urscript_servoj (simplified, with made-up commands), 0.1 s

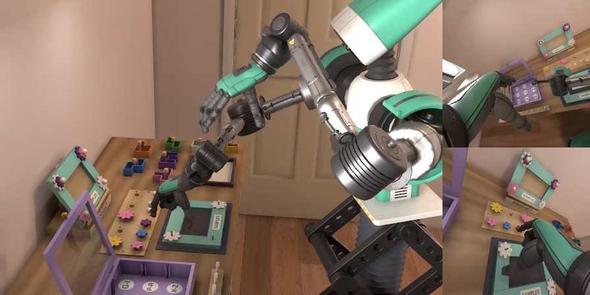R joints 69 17 -76 90 27 -103 99, 538 -28 868, 0 1 -100, 81 -59 -1, 64, tips 17 -6 124, 14 103 124, 6 44 74, -10 41 66, -22 39 59. L joints 110 49 -63 122 81 -105 68, 419 125 1188, 0 0 -100, -100 0 0, 96, tips 15 12 123, 21 -106 124, 4 -106 125, -13 -107 122, -28 -104 102. Torso joints 252. Camera 616 1190 1617, -15 -90 -41, -99 15 2
right: servoj([1.2070, 0.2902, -1.3180, 1.5759, 0.4752, -1.7969, 1.7298])
right: rq_move(84)
right: set_thumb([0.017, -0.006, 0.124])
right: set_index([0.014, 0.103, 0.124])
right: set_middle([0.006, 0.044, 0.074])
right: set_ring([-0.010, 0.041, 0.066])
right: set_little([-0.022, 0.039, 0.059])
left: servoj([1.9112, 0.8573, -1.1014, 2.1322, 1.4113, -1.8301, 1.1906])
left: rq_move(0)
left: set_thumb([0.015, 0.012, 0.123])
left: set_index([0.021, -0.106, 0.124])
left: set_middle([0.004, -0.106, 0.125])
left: set_ring([-0.013, -0.107, 0.122])
left: set_little([-0.028, -0.104, 0.102])
set_torso([0.252])

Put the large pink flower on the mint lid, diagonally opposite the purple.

right: rq_move(68)
right: set_thumb([0.016, -0.011, 0.123])
right: set_index([0.015, 0.105, 0.124])
right: set_little([-0.021, 0.039, 0.059])
